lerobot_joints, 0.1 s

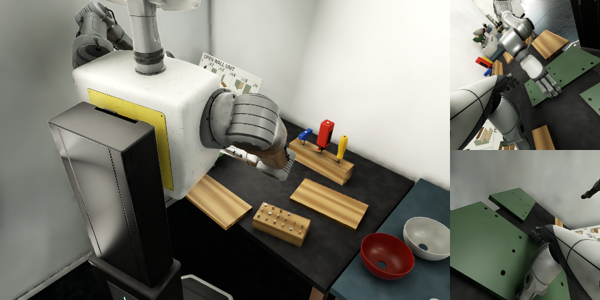R joints 41 6 -76 78 37 -43 6, 495 201 756, 1 3 -100, 25 97 3, 104, tips 6 -34 120, 25 129 125, 7 128 126, -11 128 122. L joints 80 65 -126 84 -14 35 53, 598 319 910, 17 7 -98, 15 98 9, 104, tips 6 37 116, 25 -138 116, 6 -139 116, -11 -139 112. Torso joints 825. Base. Camera -492 -500 1736, 69 39 -61, 50 -87 0
{"right_j1.pos": 41.0, "right_j2.pos": 5.8, "right_j3.pos": -75.9, "right_j4.pos": 78.4, "right_j5.pos": 36.6, "right_j6.pos": -42.9, "right_j7.pos": 5.7, "right_grip.pos": 100, "right_thumb_x.pos": 6.1, "right_thumb_y.pos": -33.9, "right_thumb_z.pos": 120.2, "right_index_x.pos": 24.6, "right_index_y.pos": 128.8, "right_index_z.pos": 124.9, "right_middle_x.pos": 6.7, "right_middle_y.pos": 128.3, "right_middle_z.pos": 126.4, "right_ring_x.pos": -11.2, "right_ring_y.pos": 128.4, "right_ring_z.pos": 122.0, "left_j1.pos": 80.4, "left_j2.pos": 65.4, "left_j3.pos": -126.1, "left_j4.pos": 84.0, "left_j5.pos": -14.1, "left_j6.pos": 34.7, "left_j7.pos": 53.1, "left_grip.pos": 100, "left_thumb_x.pos": 5.9, "left_thumb_y.pos": 37.1, "left_thumb_z.pos": 116.3, "left_index_x.pos": 24.7, "left_index_y.pos": -138.3, "left_index_z.pos": 115.8, "left_middle_x.pos": 6.2, "left_middle_y.pos": -138.9, "left_middle_z.pos": 116.3, "left_ring_x.pos": -11.1, "left_ring_y.pos": -139.2, "left_ring_z.pos": 112.3, "t1.pos": 825.0, "forward.pos": 0.0, "left.pos": 0.0, "turn_left.pos": 0.0}

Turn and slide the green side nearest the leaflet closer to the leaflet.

{"right_j1.pos": 41.0, "right_j2.pos": 5.8, "right_j3.pos": -76.0, "right_j4.pos": 78.2, "right_j5.pos": 36.6, "right_j6.pos": -42.9, "right_j7.pos": 5.6, "right_grip.pos": 100, "right_thumb_x.pos": 6.1, "right_thumb_y.pos": -24.8, "right_thumb_z.pos": 125.1, "right_index_x.pos": 24.6, "right_index_y.pos": 129.3, "right_index_z.pos": 122.7, "right_middle_x.pos": 6.7, "right_middle_y.pos": 130.8, "right_middle_z.pos": 122.9, "right_ring_x.pos": -11.7, "right_ring_y.pos": 128.7, "right_ring_z.pos": 121.9, "left_j1.pos": 80.4, "left_j2.pos": 65.4, "left_j3.pos": -126.1, "left_j4.pos": 83.9, "left_j5.pos": -14.1, "left_j6.pos": 34.7, "left_j7.pos": 53.1, "left_grip.pos": 100, "left_thumb_x.pos": 6.1, "left_thumb_y.pos": 37.2, "left_thumb_z.pos": 116.4, "left_index_x.pos": 24.7, "left_index_y.pos": -138.3, "left_index_z.pos": 115.8, "left_middle_x.pos": 6.1, "left_middle_y.pos": -138.8, "left_middle_z.pos": 116.4, "left_ring_x.pos": -11.2, "left_ring_y.pos": -139.8, "left_ring_z.pos": 112.1, "t1.pos": 824.9, "forward.pos": 0.0, "left.pos": 0.0, "turn_left.pos": 0.0}
